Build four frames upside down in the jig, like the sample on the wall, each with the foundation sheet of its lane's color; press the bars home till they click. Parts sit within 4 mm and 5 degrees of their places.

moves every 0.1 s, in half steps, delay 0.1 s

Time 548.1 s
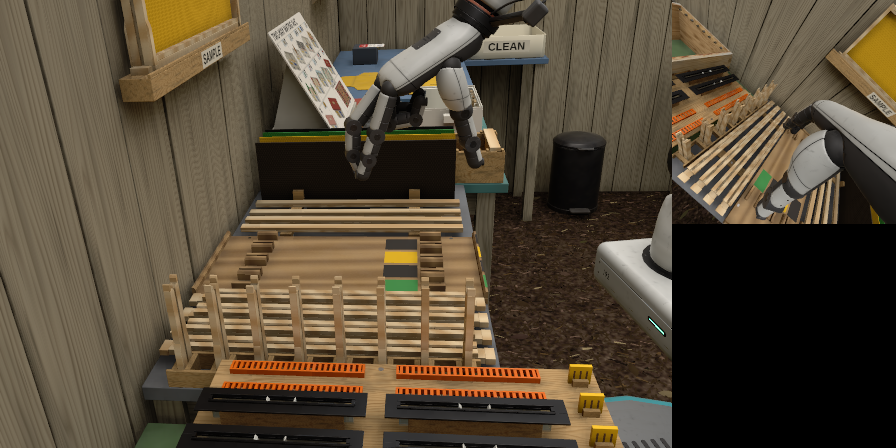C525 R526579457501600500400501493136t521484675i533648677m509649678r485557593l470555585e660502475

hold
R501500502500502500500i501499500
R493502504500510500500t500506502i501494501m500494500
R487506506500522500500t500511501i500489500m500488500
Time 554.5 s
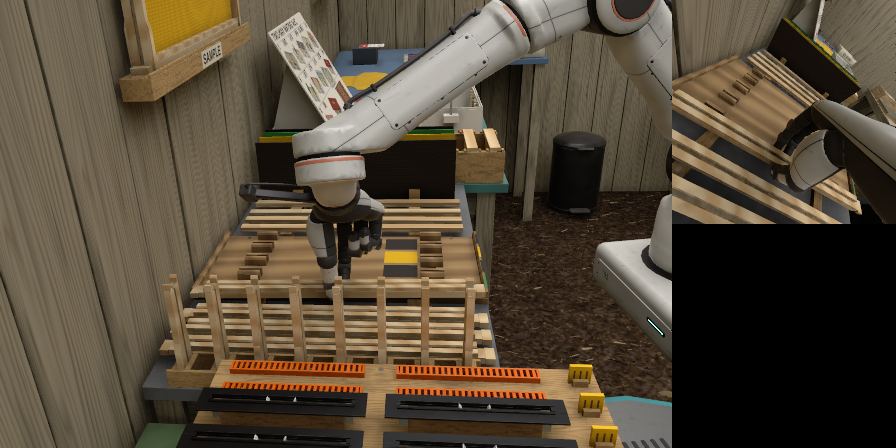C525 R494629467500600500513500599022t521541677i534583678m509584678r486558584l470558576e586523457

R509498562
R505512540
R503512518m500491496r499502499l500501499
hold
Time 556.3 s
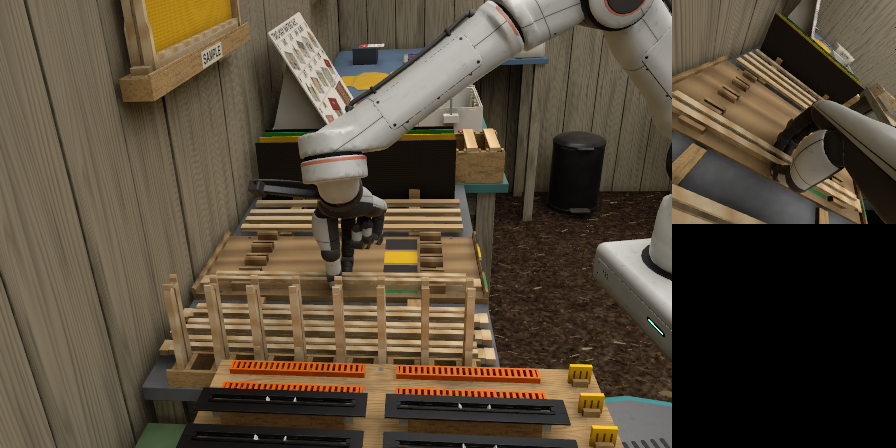C525 R495634479499600502515499599022t521541677i534583678m509584678r486560580l469560572e586523461

R502500501t501505499i499497499m500498499
Rt500499500i500501500m500501500r500499500
Rt500499500i500501500m500501500r500499500
Rt500498500i500502500m500502500
Rt500498500i500502500m500502500
Rt500496500i500503500m500503500
hold
Rt500496500
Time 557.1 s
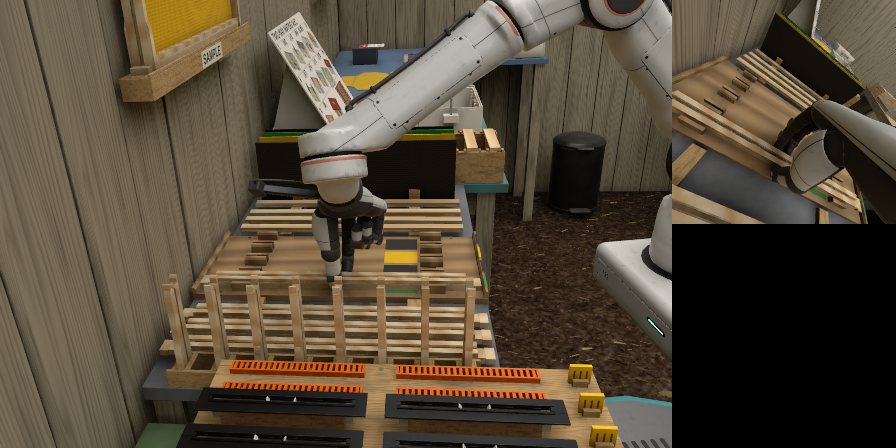C525 R495634479499600502516499599028t521538676i534587678m509588678r486560580l469560572e586523462

hold
R502496499
R500472500
R500450494t500498500i500504500m500505500r500499502l500499502
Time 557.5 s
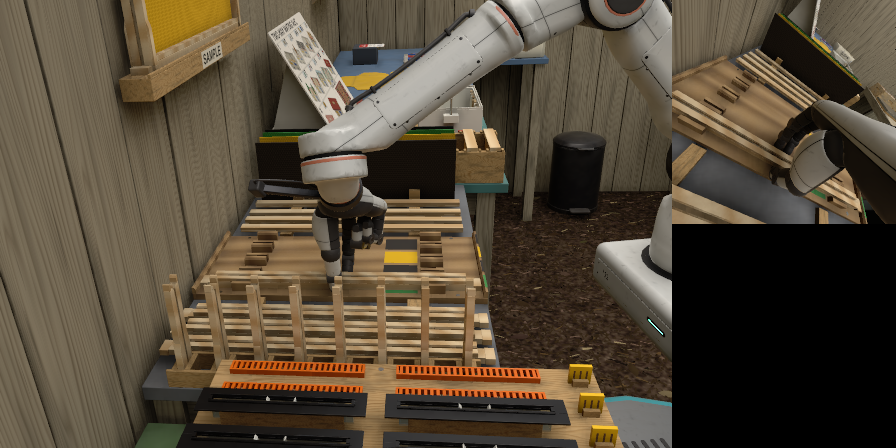C525 R495634478499600502516499599033t521534676i534588678m509589678r486560580l469560572e586523462

R497452461499498498500t501501501i500507500m500506500r500496504l501498505
R494474427499496498500t501503501i500505500m500504500r500498508l501497507
R491492409499496498500t501505500l501499504
R490498407498496499500r500500504l501497505
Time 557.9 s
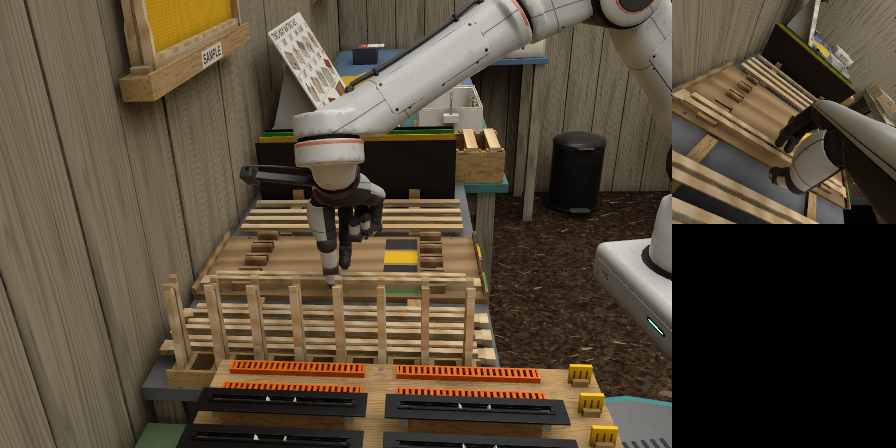C525 R494626468500600501514499599037t521536677i534594678m509594678r486557586l469557579e588522459

R494502427r500500503l501498504
R496500449498498499500r500500503l501499504
R499500473r500500503
Rr500500503l500500502
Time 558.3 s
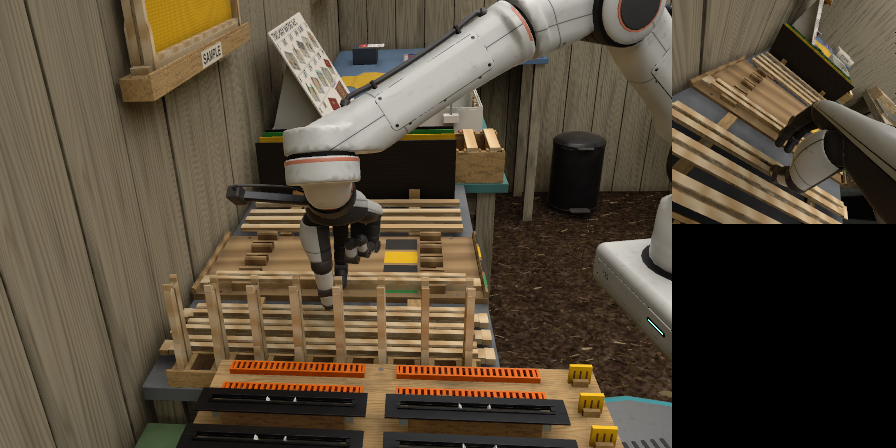C525 R492626453501600501512499599034t522538677i534594678m509594678r486557591l470555583e585526452

Rl500500501
hold
R501500504r500500501
R501518504
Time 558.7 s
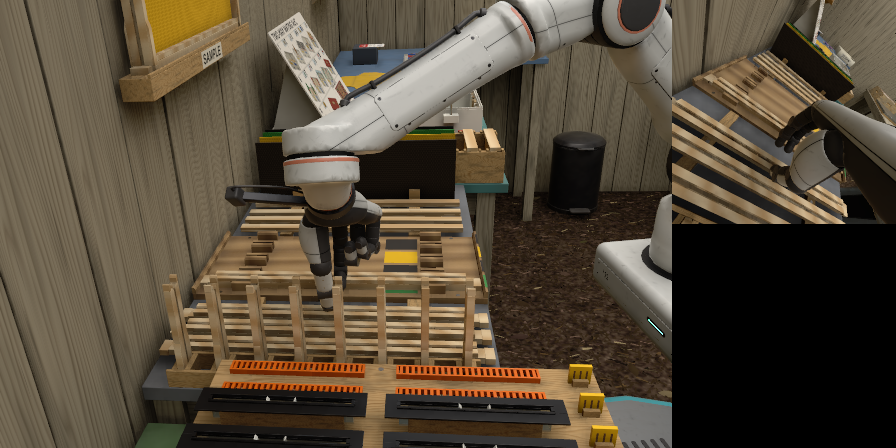C525 R492626453501600500512500599034t522539677i534594678m509594678r486557593l470555585e585527452

R502536506498500501500
R501536510
R502520514t500503500i500496500m500496500
R503512512t499500500i500493500m500494500
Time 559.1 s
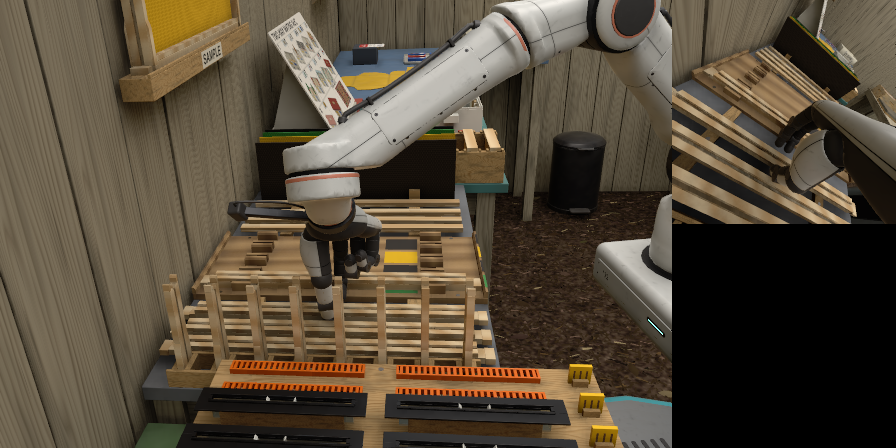C525 R492632454501600500512500599034t522538677i534594678m509594678r486557594l470555585e583528452

Ri500493500m500494500
R501500502t500499500i500493500m500494500
Ri500493500m500494500
Ri499498499m500494499
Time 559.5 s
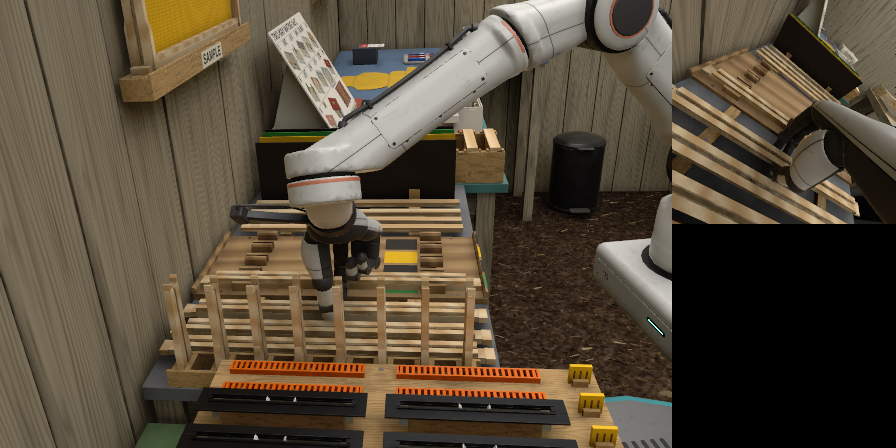C525 R492634455501600499512500599026t521538677i534585679m509586678r486557594l470555585e583528452

Rm500494499
Rt501509498i499495498m499498498r500501499l500501499
Rt501517496i499491498m499495497r500500496l501501497
Rt502522494i499489497m499492496r500500496l501501496
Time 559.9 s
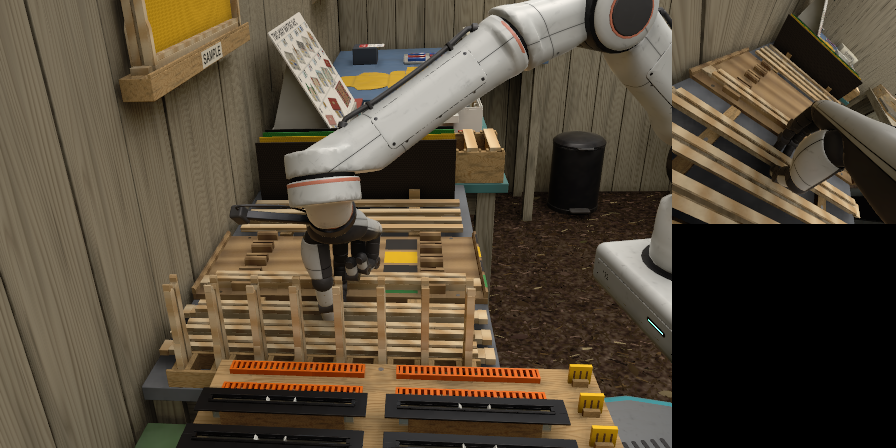C525 R492634455501600500512500599023t521538677i534583678m509583678r486557593l469556584e583528452

R502498501i498489497r500500496l501501496
Rt502520495r500500496l501501496
Rr500500496l501501497
R502494501r500501496l500501497
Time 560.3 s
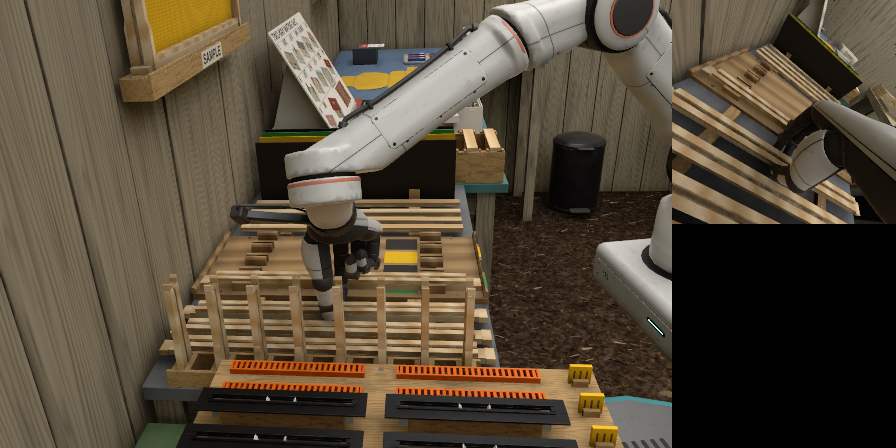C525 R492634455501600500512500599022t521540676i534582678m509583678r486557587l470557578e583528452

R502472506r500501496l500501497
R502450516498500501500
R505450548i498489496r499501496l500501497
R509468583
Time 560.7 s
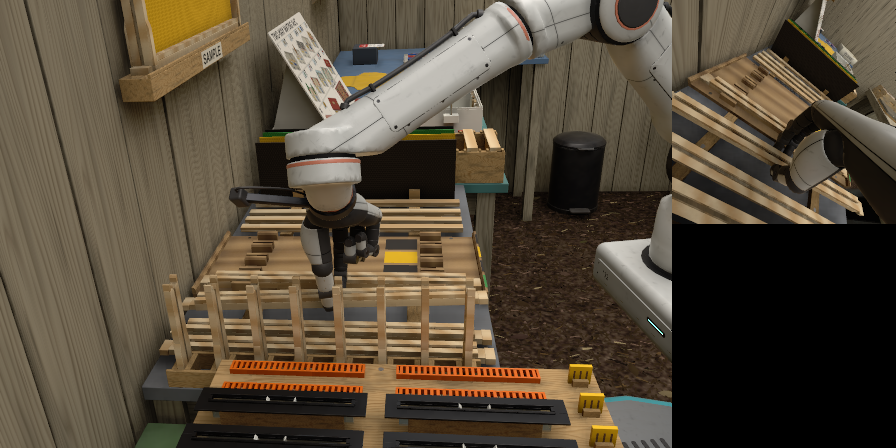C525 R492627458501600499512501599022t521540676i534582678m509583678r486558583l470558575e585526453

R511484605
R512492609r500502499l500501499
R513500602
R513502596
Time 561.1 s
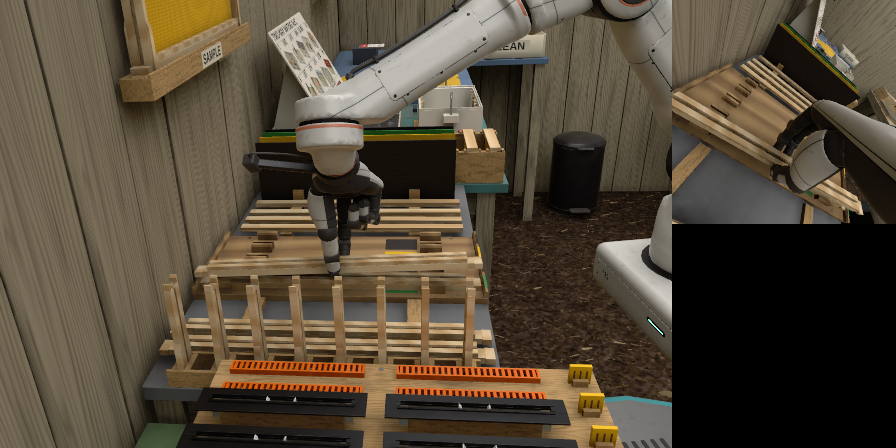C525 R495625479501600498512502599022t521540676i534582678m509583678r486559580l469560573e589520462

R510510572i498489496m500492497r499502499
R506518544
R503514518
hold
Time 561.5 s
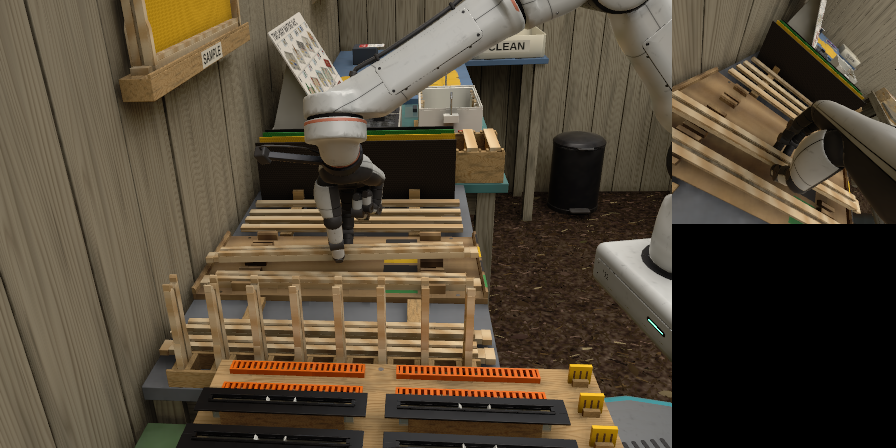C525 R496628492501600498512502599022t521540676i534582678m509583678r485561579l469560572e591518468

R502496501
hold
hold
R501502498502502501500
R503506495504504501500
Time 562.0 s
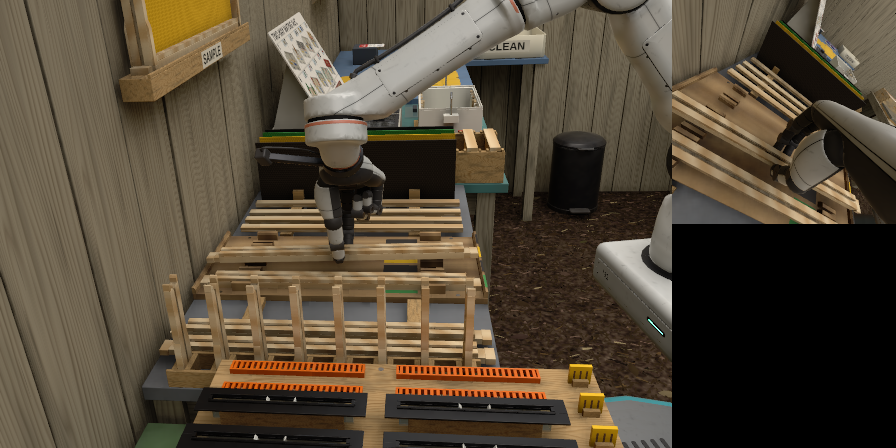C525 R496628492501600499512501599022t521540676i534582678m509583678r485561579l469560572e590519468

R503514495504504501500
R503518497504504501500
R502522499
R502520501
